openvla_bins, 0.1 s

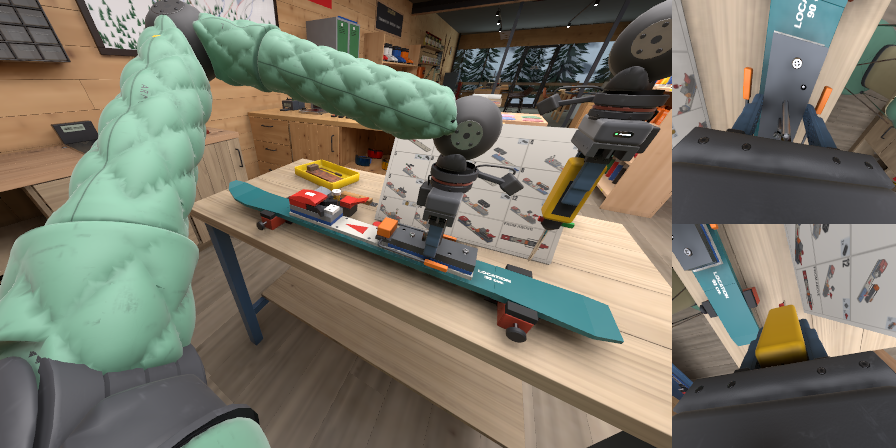R 415 -57 398, 0 84 55, 54 -46 70, 42. L 195 35 445, 2 84 55, -53 47 -70, 55. Base. Camera 1222, 0 -84 -55

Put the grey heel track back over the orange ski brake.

128 128 128 128 128 128 74 128 128 128 128 128 128 158 128 128 128
